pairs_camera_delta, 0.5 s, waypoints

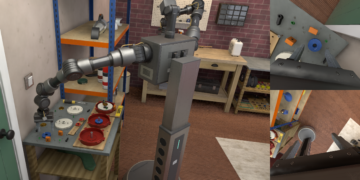R 245 -388 1972, -7 90 44, 77 -23 60, 110. L -577 255 1433, -7 90 44, -97 3 -22, 70. Base. Camera 949, 7 -90 -44

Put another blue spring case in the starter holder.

R: position x=+0 y=+0 z=+0 | L: position x=-2 y=+31 z=+16 rotation rx=-0.1 ry=+0.0 rz=+0.0 | base forward=+0 left=+0 turn_left=+0.0
